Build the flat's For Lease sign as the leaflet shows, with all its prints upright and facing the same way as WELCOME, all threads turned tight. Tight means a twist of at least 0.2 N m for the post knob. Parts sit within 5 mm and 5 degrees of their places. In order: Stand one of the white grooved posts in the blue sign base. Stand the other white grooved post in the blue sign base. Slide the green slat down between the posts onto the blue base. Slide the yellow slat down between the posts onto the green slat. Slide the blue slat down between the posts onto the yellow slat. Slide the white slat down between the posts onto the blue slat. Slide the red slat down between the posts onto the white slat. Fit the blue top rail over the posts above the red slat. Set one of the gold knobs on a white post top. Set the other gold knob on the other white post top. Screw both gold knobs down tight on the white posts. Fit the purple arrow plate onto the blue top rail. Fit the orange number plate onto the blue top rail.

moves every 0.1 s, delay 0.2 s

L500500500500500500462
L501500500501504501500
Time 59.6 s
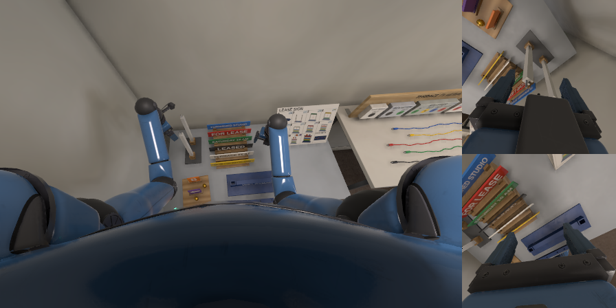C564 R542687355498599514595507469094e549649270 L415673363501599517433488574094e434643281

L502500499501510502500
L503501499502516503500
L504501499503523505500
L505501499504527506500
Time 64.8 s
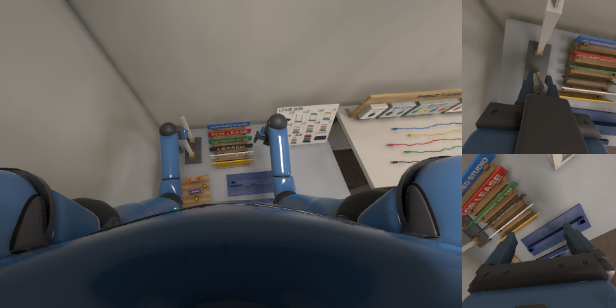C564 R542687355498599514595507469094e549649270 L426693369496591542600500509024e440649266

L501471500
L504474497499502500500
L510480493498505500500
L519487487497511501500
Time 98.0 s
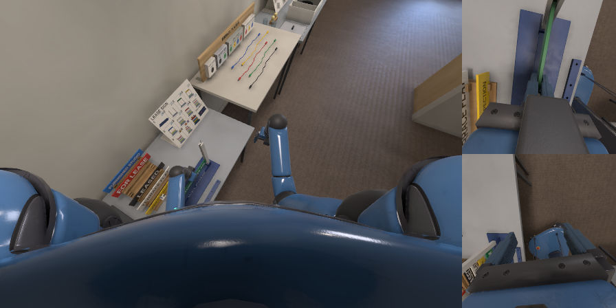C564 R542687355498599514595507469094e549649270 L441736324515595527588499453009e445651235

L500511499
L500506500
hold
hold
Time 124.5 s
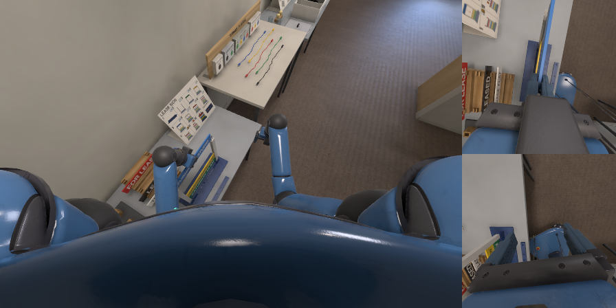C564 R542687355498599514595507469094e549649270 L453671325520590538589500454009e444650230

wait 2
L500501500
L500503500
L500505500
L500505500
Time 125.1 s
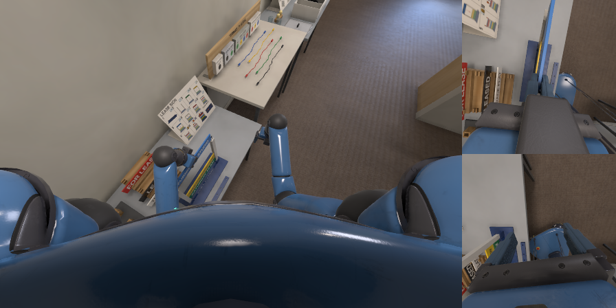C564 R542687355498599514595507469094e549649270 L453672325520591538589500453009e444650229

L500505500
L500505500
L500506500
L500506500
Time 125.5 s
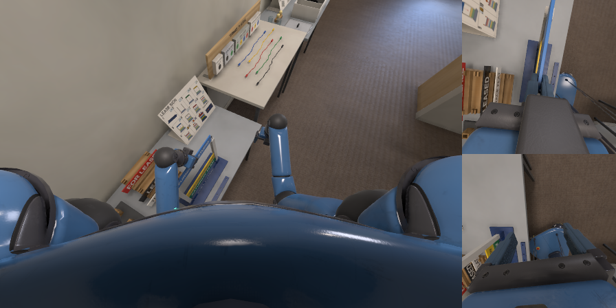C564 R542687355498599514595507469094e549649270 L453674325520591538589500454009e444650228

L500504500
hold
hold
hold
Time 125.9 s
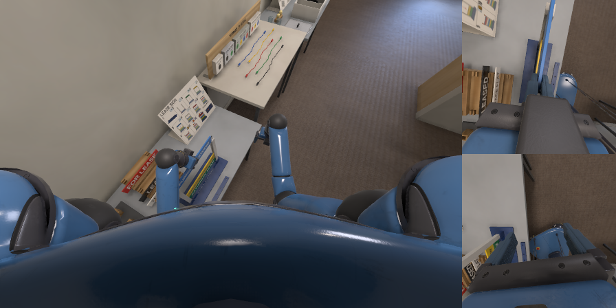C564 R542687355498599514595507469094e549649270 L453676325520591538589500454009e444650228

hold
L500510499
L500522499
L500531500
L500536500
L500538499
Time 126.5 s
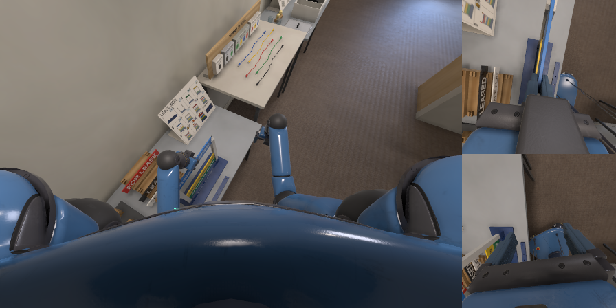C564 R542687355498599514595507469094e549649270 L453683325520591538588500453009e444649225

L500537499
L500536499
L500533499
L500525500
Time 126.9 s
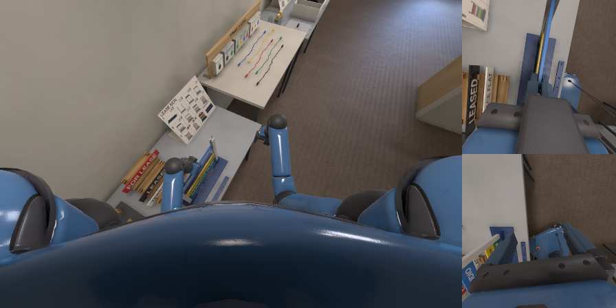C564 R542687355498599514595507469094e549649270 L453702325520591538589500453009e444648223

L500517500
L500513499
L500511499
L500506500
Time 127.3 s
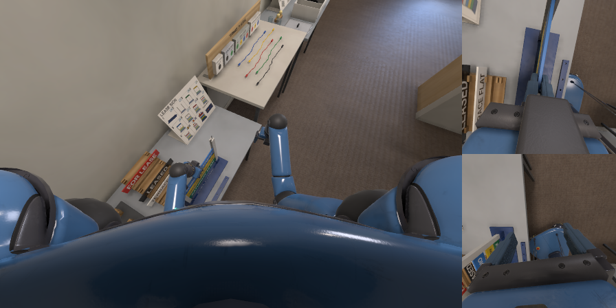C564 R542687355498599514595507469094e549649270 L453710325520590538589500454009e444649223

hold
hold
L500500500500500500527
hold
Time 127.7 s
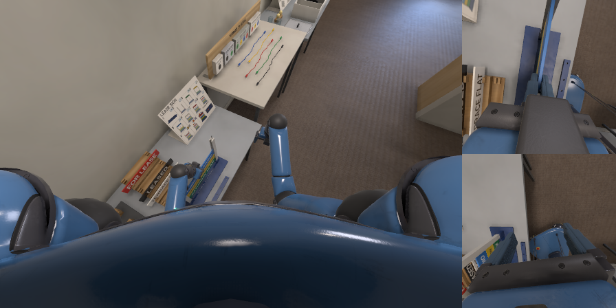C564 R542687355498599514595507469094e549649270 L453712325519590538589500453009e444649224

hold
hold
L500500500
hold
hold
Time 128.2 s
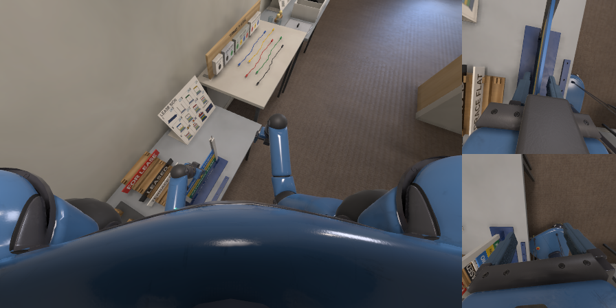C564 R542687355498599514595507469094e549649270 L453712325519590538589500453036e444649223

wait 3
L500495500
L500486500
L498479500
L495475503
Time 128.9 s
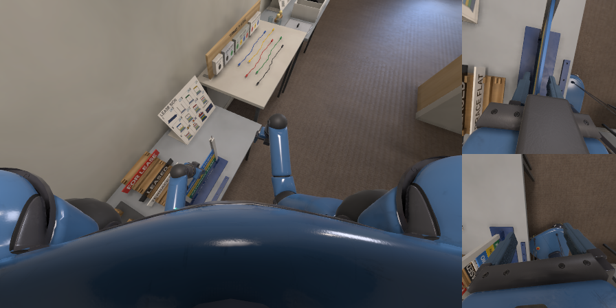C564 R542687355498599514595507469094e549649270 L453708325519590538589500453036e444649223

L488480508499500499500
L479490513498501498500
L469501513
L461512506499500499500
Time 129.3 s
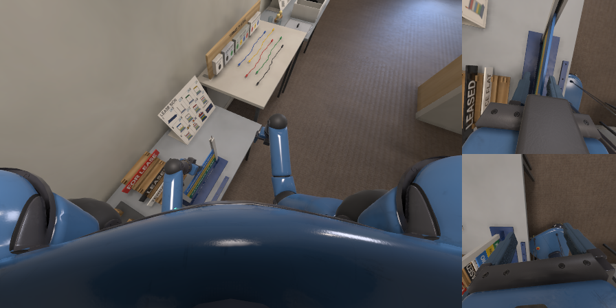C564 R542687355498599514595507469094e549649270 L445702329521591537588498453036e445650228

L456519499499500498500
L452522494
L450525489500499500500
L451527487
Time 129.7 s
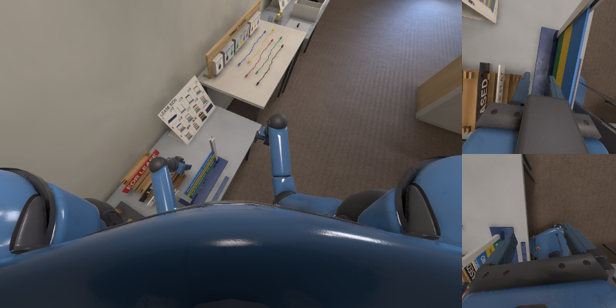C564 R542687355498599514595507469094e549649270 L425710328524590536588495453036e448651235

L452529485500499501500
L453529484501498502500
L455528484501498503500
L460526484500499503500
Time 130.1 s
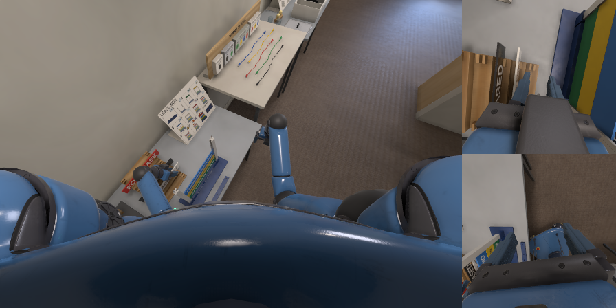C564 R542687355498599514595507469094e549649270 L404723321522590537589497455036e446651242

L467521487500499503500
L476515491
L487509495
L495503498
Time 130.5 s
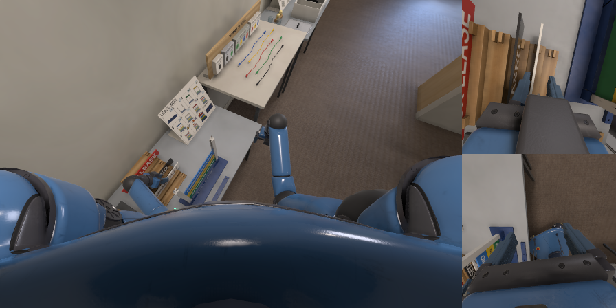C564 R542687355498599514595507469094e549649270 L392731316520590538589499455036e440651247

hold
hold
hold
hold
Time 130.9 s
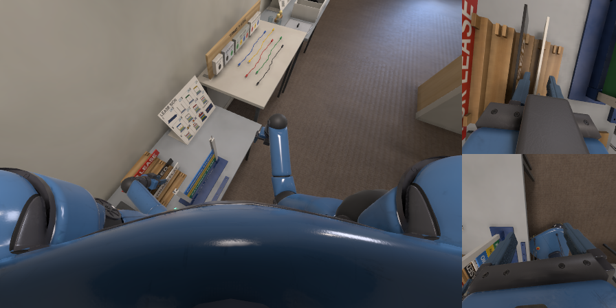C564 R542687355498599514595507469094e549649270 L391732315519591538590500455036e439651248

L500510500
L500519500500500501500
L500522500
L500521500
L500520500
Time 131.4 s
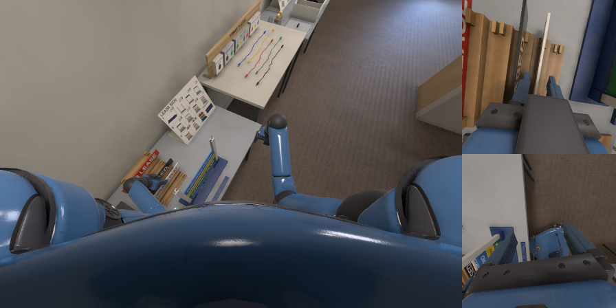C564 R542687355498599514595507469094e549649270 L391737316519591538590500455036e437651250

L500517500
L501509500
L500502500
hold
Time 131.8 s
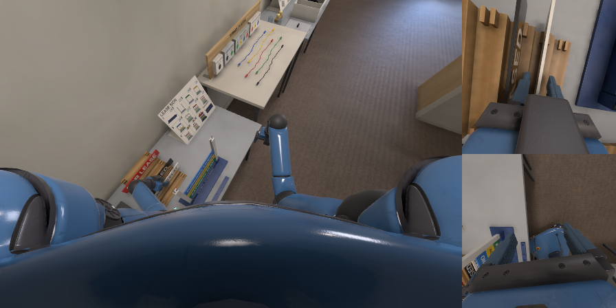C564 R542687355498599514595507469094e549649270 L391745316519591538590500455036e434651252

hold
L500499500500500500464
hold
hold
hold
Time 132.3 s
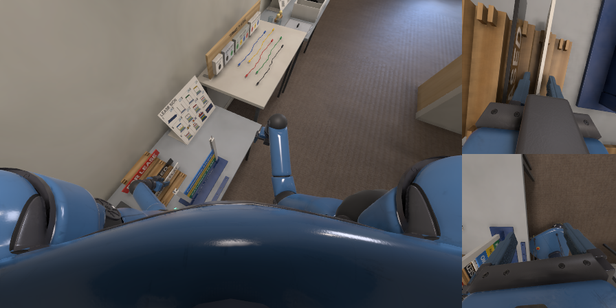C564 R542687355498599514595507469094e549649270 L391745316518591538590500455027e434651252

hold
hold
L500498499
L500490499
L500480500
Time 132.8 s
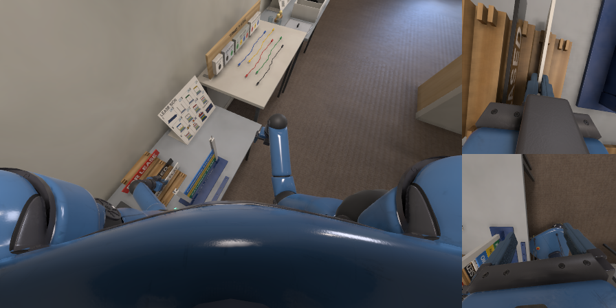C564 R542687355498599514595507469094e549649270 L391745316519591538590500455009e434651252

L502472501
L506467502500501500500
L513462507
L522458512499501500500
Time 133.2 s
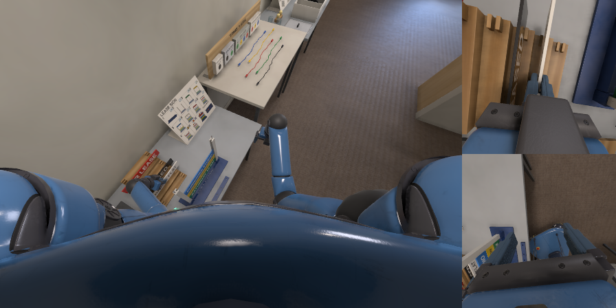C564 R542687355498599514595507469094e549649270 L391736316518591538590501455009e440651248

L530454514499502500500
L535451515
L538451514500502499500
L540452512500502498500
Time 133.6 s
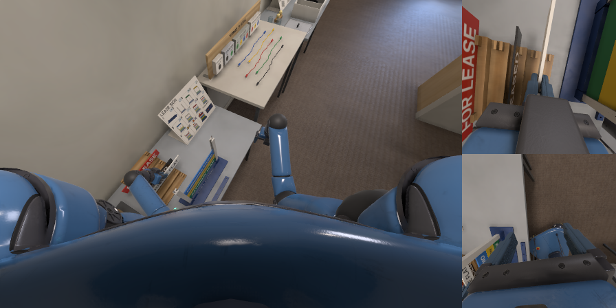C564 R542687355498599514595507469094e549649270 L404714322518592536589501454009e446651241

L543453510501501498500
L545455507501501498500
L547456504
L549458501501500499500
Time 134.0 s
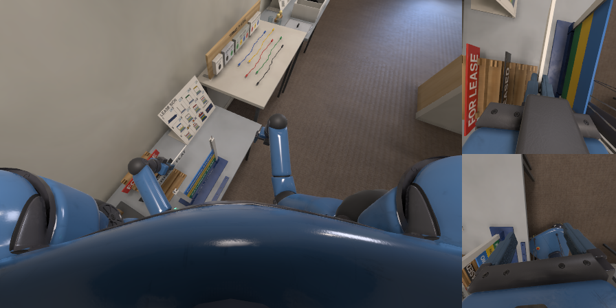C564 R542687355498599514595507469094e549649270 L420695326520591536588500452009e448651236

L549461498
L547463496500499499500
L540470496
L531478498
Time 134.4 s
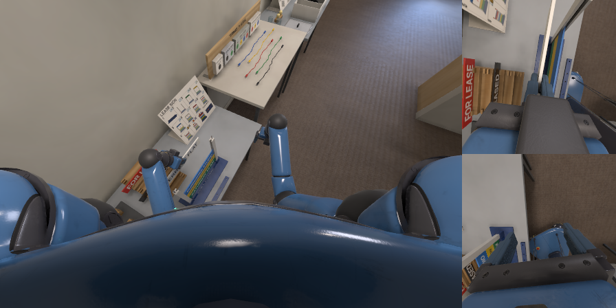C564 R542687355498599514595507469094e549649270 L441677326520591537588500453009e446650231

L519491499500500500500
L510502499
L505505500
L501502500
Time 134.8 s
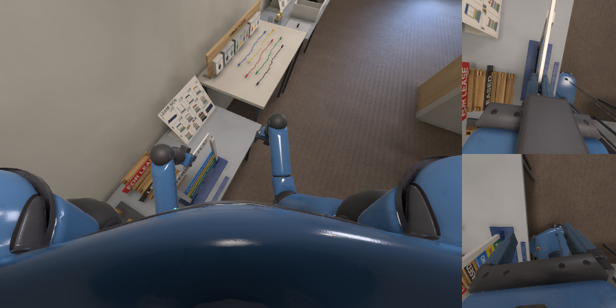C564 R542687355498599514595507469094e549649270 L453670325519591537589500454009e443650231

hold
hold
hold
L500502500501500500500
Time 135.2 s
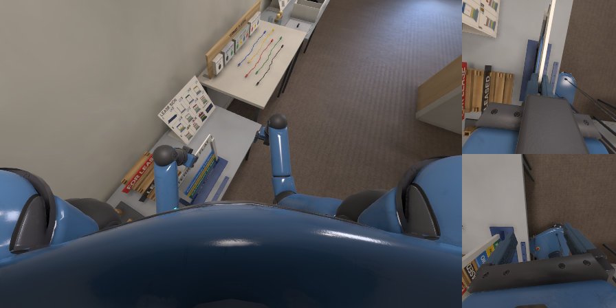C564 R542687355498599514595507469094e549649270 L453671325519591537589500454009e443650230

L500504500
L500505500
L500505500
L500505500
L500506500
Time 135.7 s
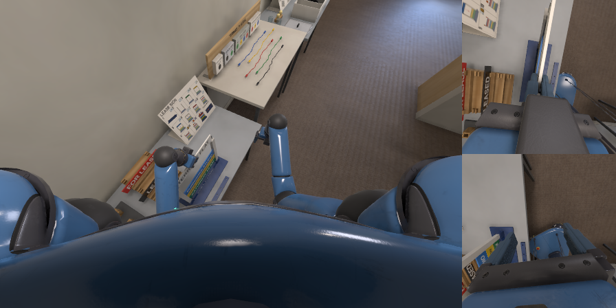C564 R542687355498599514595507469094e549649270 L453673325519591538589500454009e443650229

L500506500
L500505500
hold
hold
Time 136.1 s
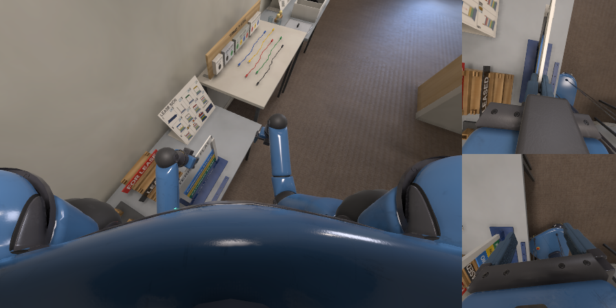C564 R542687355498599514595507469094e549649270 L453675325519591538589500454009e443650228

hold
hold
L500509499
L500519499
L500527500
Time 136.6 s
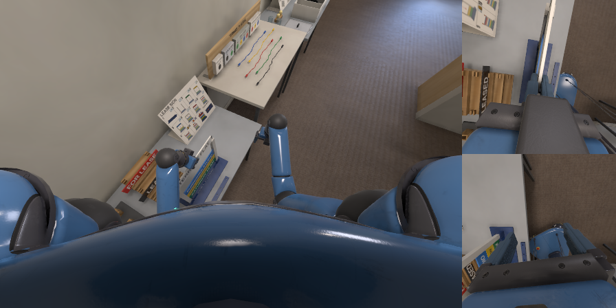C564 R542687355498599514595507469094e549649270 L453677325519591538589500454009e443649227

L499531500
L499531499
L500527499
L500520500
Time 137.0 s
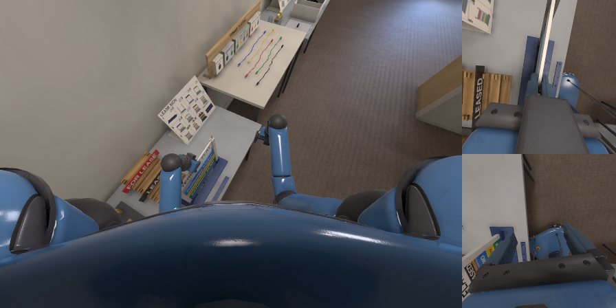C564 R542687355498599514595507469094e549649270 L453691325519591538589500453009e444649224

L500513500
L500510500
L500510499
hold
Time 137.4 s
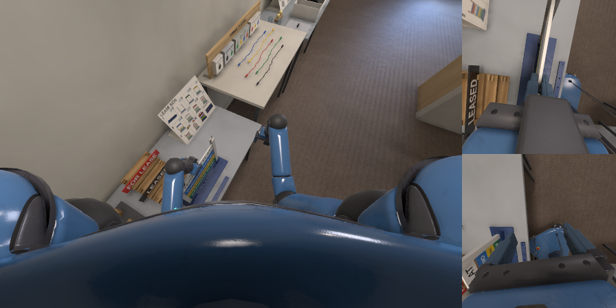C564 R542687355498599514595507469094e549649270 L453698325519591538589500454009e444649223

L500501499
hold
hold
L500500500
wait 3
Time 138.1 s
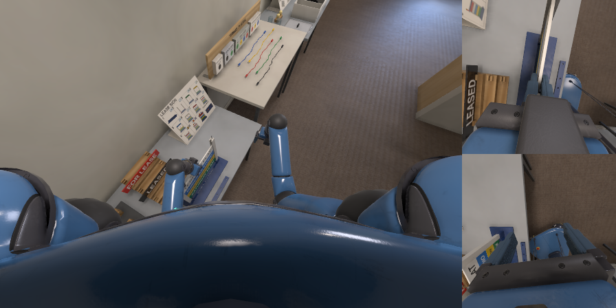C564 R542687355498599514595507469094e549649270 L453699325519591538589500454009e444649223

L500500500500500500527
hold
hold
hold
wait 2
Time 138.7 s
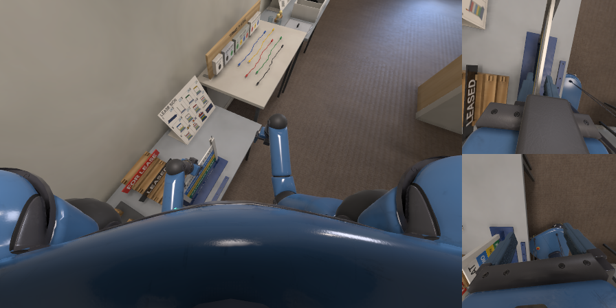C564 R542687355498599514595507469094e549649270 L453699325519591538589500454036e444649223

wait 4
L500496500
L500489500
L498480499
L494472498499500500500
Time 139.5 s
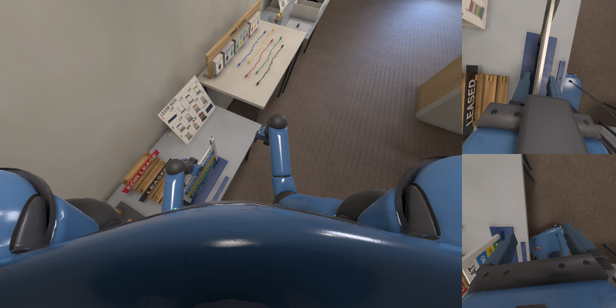C564 R542687355498599514595507469094e549649270 L453698325519591538589500454036e444649223

L486471496498500500500
L474477494496501499500
L462487494496501499500
L453500499
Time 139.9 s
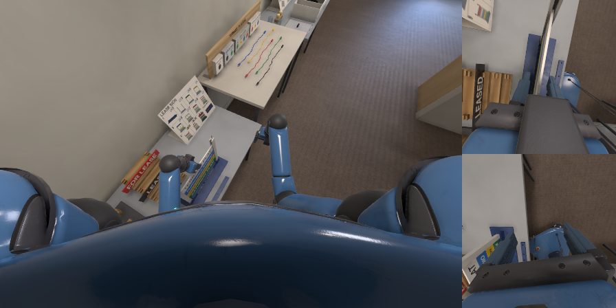C564 R542687355498599514595507469094e549649270 L448686324520591536588499453036e446649226

L448510503500501500500
L446515505501501500500
L445518506502501501500
L444520507503501501500
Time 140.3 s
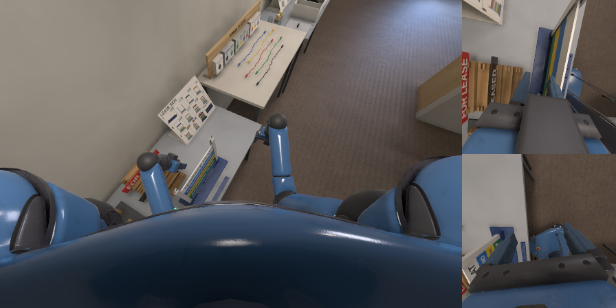C564 R542687355498599514595507469094e549649270 L424688324522592534588497452036e449650235

L444521507
L445521507501499501500
L446522508501499501500
L446523508501499501500
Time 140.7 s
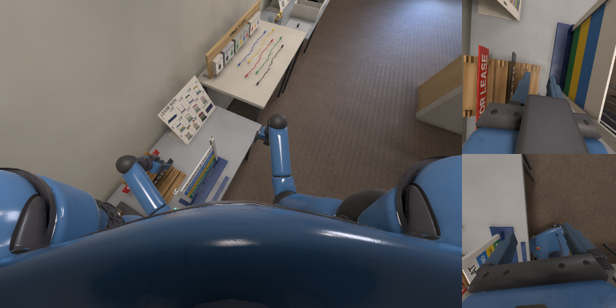C564 R542687355498599514595507469094e549649270 L400697326522590537587499451036e442651247

L446524508
L447525508500498501500
L449524509500497501500
L453523508
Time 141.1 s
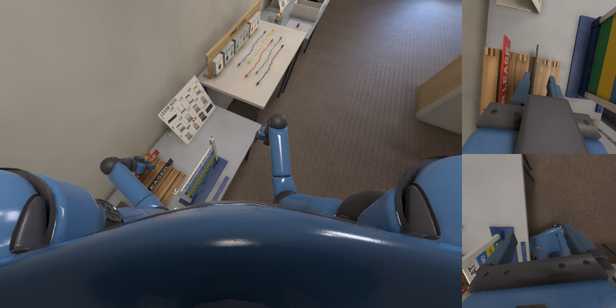C564 R542687355498599514595507469094e549649270 L376707329521590538588500452036e427649258

L461520506499498501500
L472514505
L482508503
L492503501500499501500
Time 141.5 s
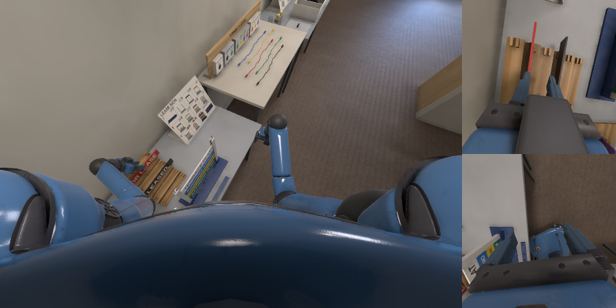C564 R542687355498599514595507469094e550649270 L360716332520590538589499455036e412643266

hold
L501500500
hold
L500504500
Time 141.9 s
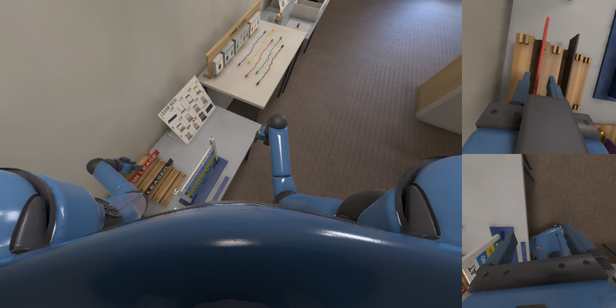C564 R542687355498599514595507469094e549649270 L357717332519591538589500455036e410642267

L500513500
L500519500
L500521500500500501500
L499521500
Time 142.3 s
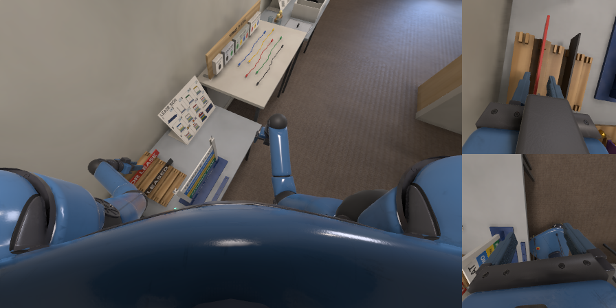C564 R542687355498599514595507469094e549649270 L357721332519591538589500455036e409641268

L500520499
L500514499
L500507500
hold
